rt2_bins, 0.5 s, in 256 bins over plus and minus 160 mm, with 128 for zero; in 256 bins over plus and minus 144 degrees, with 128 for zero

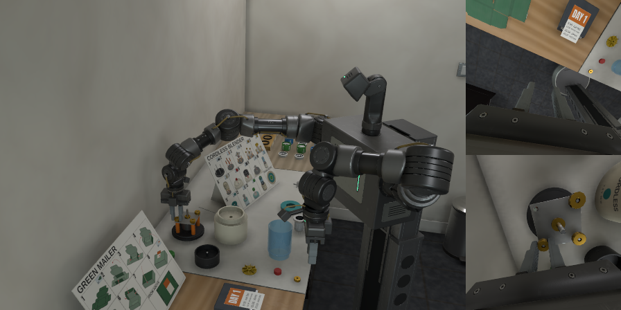R 654 -367 92, 0 0 -100, -85 53 0, 20. L 441 311 326, 0 0 -100, -44 -90 0, 35. Base. Camera 1005 1190 1092, -32 -85 -42, -93 36 0

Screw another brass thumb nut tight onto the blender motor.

0 128 128 123 128 128 108 254 128 128 128 128 128 128 173 128 128 128
